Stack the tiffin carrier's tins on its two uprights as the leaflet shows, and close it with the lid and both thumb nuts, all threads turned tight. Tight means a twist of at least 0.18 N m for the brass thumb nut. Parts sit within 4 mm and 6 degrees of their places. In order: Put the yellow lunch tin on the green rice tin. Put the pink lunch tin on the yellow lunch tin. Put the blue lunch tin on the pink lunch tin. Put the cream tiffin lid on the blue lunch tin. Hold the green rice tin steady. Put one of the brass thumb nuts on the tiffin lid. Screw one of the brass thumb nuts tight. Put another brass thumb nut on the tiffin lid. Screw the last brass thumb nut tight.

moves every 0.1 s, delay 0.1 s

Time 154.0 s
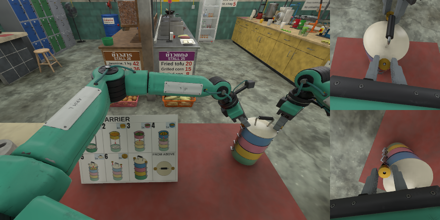C539 R616605353500600500420500439030e644570266 L586604358570571491487500401025e456555352

R499489499500462500500
R499497499500451500500
R499499499500447500500
R499499499501446500500
R499498500501446500500
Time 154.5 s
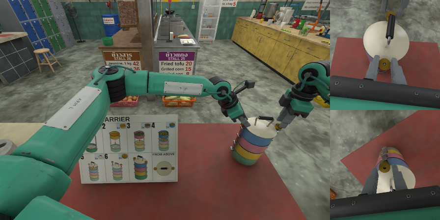C539 R616601353500600500486499401030e645568266 L586604358570571491487500401025e456555352

R499498499501447500500
R498499499500447500500
R499499499500447499500
R499499500501446499500
R499499499501446500500
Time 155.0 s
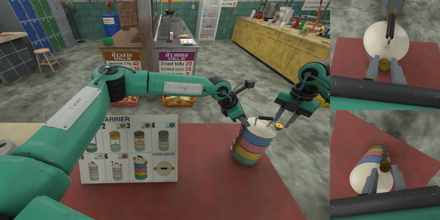C539 R616601353500600500575500434030e645567266 L586604358570571491487500401025e456555352

R498499499500447500500
R498498499501447500500
R499498500501446500500
R499499499500446500500e499496502
R499499499500447500500
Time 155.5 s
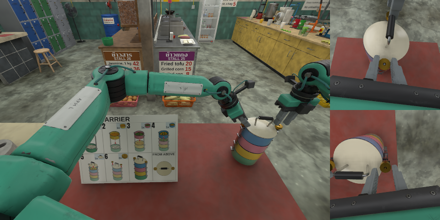C539 R616601353500600500593500537030e645565266 L586604358570571491487500401025e456555352

R499499499501447500500
R499499499501447500500
R499499499500446500500
R499498500500446500500
R498498500501447500500
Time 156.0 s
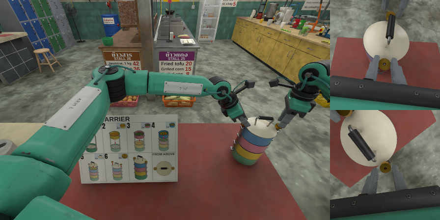C539 R616601353500600500530500595030e645564266 L586603358570571491487500401025e456555352

R498499499501447500500
R499499499500447499500
R499499499500446499500
R499499500501446500500
R499499499501447500500
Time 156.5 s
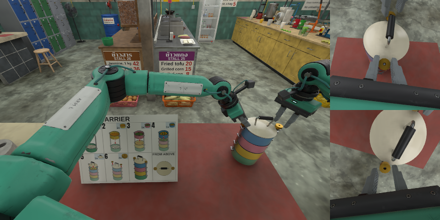C539 R616601353500600500437500577030e645563265 L586603358570571491487500401025e456555352

R499499499500447500500
R498499499500446500500
R498502499500455500500
R499508499500471499500
R499511499500486499500
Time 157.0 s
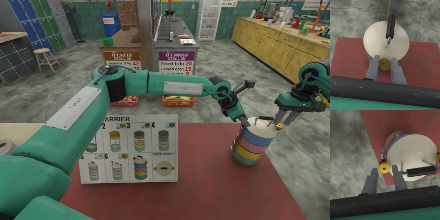C539 R616602353500600500400500499030e645564265 L586603358570571491487500401025e456555352

R499510499500495500500
R499506499
hold
hold
R499498500500500500470
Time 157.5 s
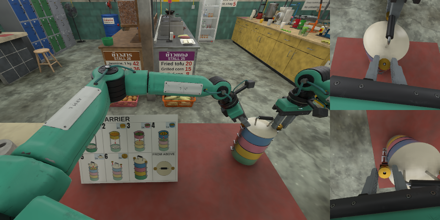C539 R616606353500600500400500491030e646565265 L586603358570571491487500401025e456555352

hold
hold
hold
R498498499500503500500
R498498499500515500500e499497502
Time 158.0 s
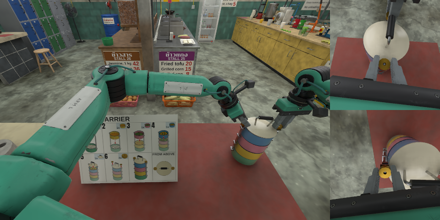C539 R616606353500600500400500492024e646565265 L586603358570571491487500401025e455554352

R498498499500530500500
R498499499500543500500
R498499500500550500500
R498499500500552500500
R498499499499553500500
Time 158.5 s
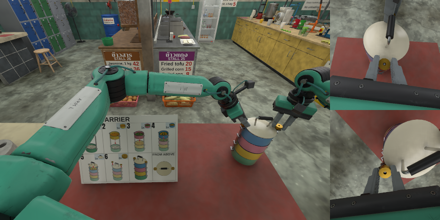C539 R616606353500600500430500571024e646565265 L586604358570571491487500401025e456555352

R498499499499554500500
R499499499499554500500
R499499499500553500500
R499499499500553500500
R499499499499553500500
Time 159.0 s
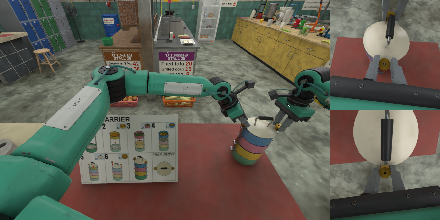C539 R616606353500600500511499599024e646567265 L586604358570571491487500401025e456555352

R498499499499554500500
R498499499499554500500
R498499499499553500500
R498499499499553501500
R498499499500553501500
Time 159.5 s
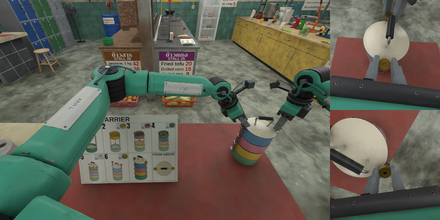C539 R616606353500600500589500545024e645568265 L586604358570571491487500401025e456555352

R498499499500554501500
R498499499499554501500
R498499499499553501500
R498499499500553500500
R498499499500554500500
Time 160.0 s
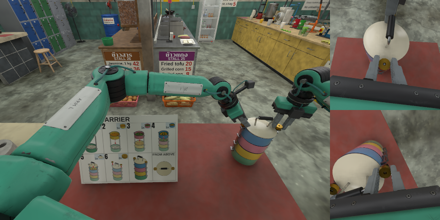C539 R616606353500600500581500442024e645570266 L586604358570571491487500401025e456555352

R498499499500553500500
R498499499500553500500e498502503
R498499499499554501500
R498499499499554501500
R498499499500553500500
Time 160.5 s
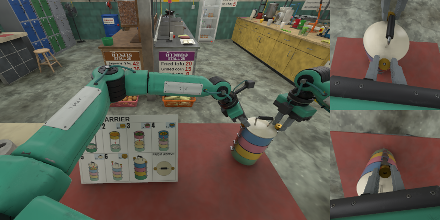C539 R616606353500600500505500400024e644571266 L586604358570571491487500401025e456555352

R498499499500553500500
R498499499499552500500
R498499499499547500500
R498499499499538500500
R498499499500522500500
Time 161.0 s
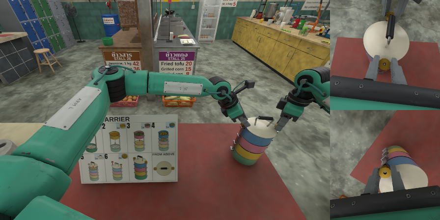C539 R616606353500600500427500432024e644573266 L586604358570571491487500401025e455555352

R498499499500508501500
hold
hold
R498499499500500500510
R498499499500500500506
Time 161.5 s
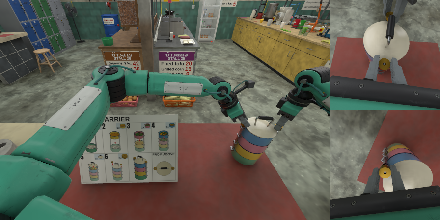C539 R616606353501600500422501438034e644573266 L586604358570571491487500401025e456555352

hold
hold
R499493499500497501500
R499484499500491500500
R499482500500479500500
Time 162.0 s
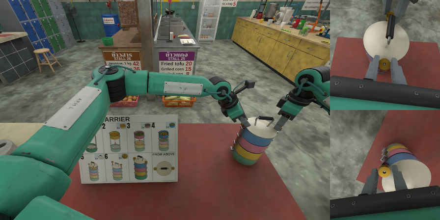C539 R616602353500600500428500431030e644572266 L586604358570571491487500401025e456555352

R499490500500462500500e501484501
R499497499500451500500e502482500
R499499499501447500500
R499499499501446500500
R499499500501446500500
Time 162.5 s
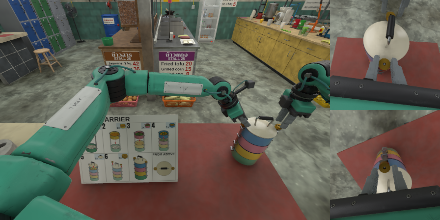C539 R616601353500600500501500400030e645566266 L586604358570571491487500401025e456555352

R499499500500447499500
R498499499500447499500
R498498499501446500500
R499498499501446500500
R499499499500447500500
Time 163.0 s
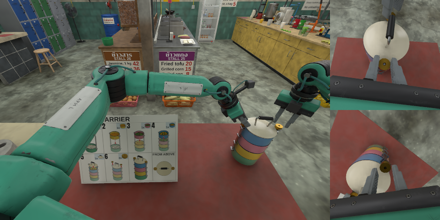C539 R616601353500600500589500455030e645565266 L586604358570571491487500401025e456555352

R499499499500447500500
R498499499501447500500
R499499499501447500500
R499499499500446500500
R499499500500446500500
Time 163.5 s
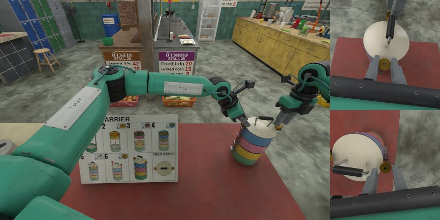C539 R616601353500600500591500541030e645564266 L586604358570571491487500401025e456555352

R498498500501447500500
R499498499501447500500
R499498499501447500500
R499499500500447500500
R499499500500446500500e499496501
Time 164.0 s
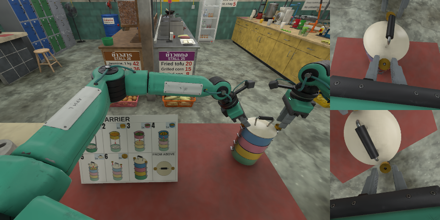C539 R616601353500600500516500599030e645564266 L586604358570571491487500401025e456555352

R499499499501446500500
R499499498501447500500
R498499499500447499500
R498499500500446499500
R499498500500447500500
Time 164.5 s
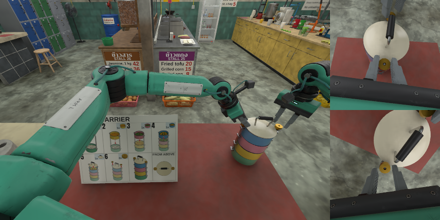C539 R616602353500600500419500559030e645562265 L586604358570571491487500401025e456555352

R499498499500447500500
R499499499501447500500
R499503499501455500500
R499508499500471500500
R499511499500485500500
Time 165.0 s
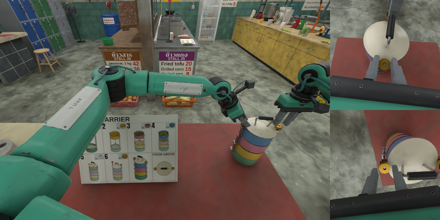C539 R616603353500600500400500491030e646563265 L586604358570571491487500401025e456555352

R498510499
R499506499
hold
hold
R498499499500500499470
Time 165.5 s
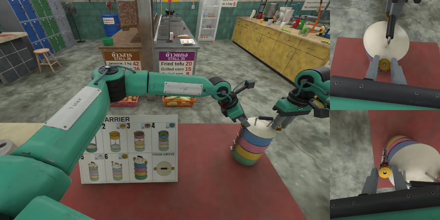C539 R616606353499600500401499486030e646564265 L586604358570571491487500401025e456555352

hold
hold
hold
R498499499500503500500
R498499499500516500500
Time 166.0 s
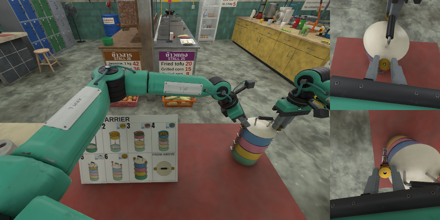C539 R616607353500600500401500488024e646564265 L586604358570571491487500401025e455555352

R498499499500531500500
R498499499500543500500
R498499499500551500500
R498499499500554500500
R498499499499554501500
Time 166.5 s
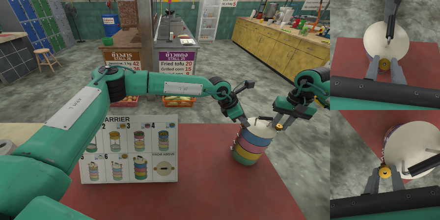C539 R616607353500600500421500561024e646565265 L586604358570571491487500401025e455555352

R498499499499554501500e498498504
R498499499500555500500
R498499499500555500500
R498499499500554500500
R498499499499554500500
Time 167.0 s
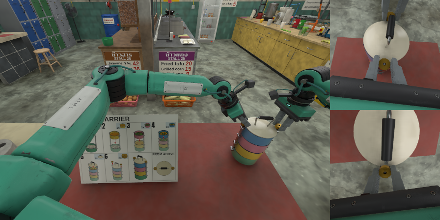C539 R616606353500600500519500598024e646565265 L586603358570571491487500401025e455554352

R498499499499555500500
R498499499500555500500
R498499499500554501500
R498499499500554501500
R498499499499554501500
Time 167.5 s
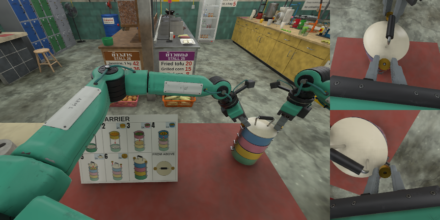C539 R616606353500600500589499545024e645566265 L586603358570571491487500401025e456554352

R498499499499554501500
R498499499500555501500
R498499499500555500500
R498499499499554501500
R498499499499554501500
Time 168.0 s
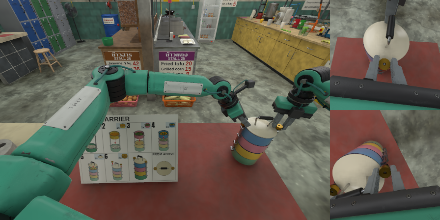C539 R616606353500600500586500448024e645567265 L586603358570571491487500401025e455554352

R498499499500554500500
R498499499500554500500
R498499499499555500500
R498499499499555500500
R498499499499554500500
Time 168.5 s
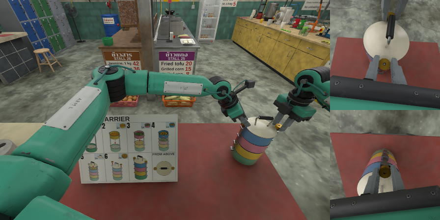C539 R616606353500600500502500400024e645569266 L586603358570571491487500401025e455554352

R498499499499554500500
R498499499499553501500
R498499499499548501500
R498499499499539500500
R498499499500523500500
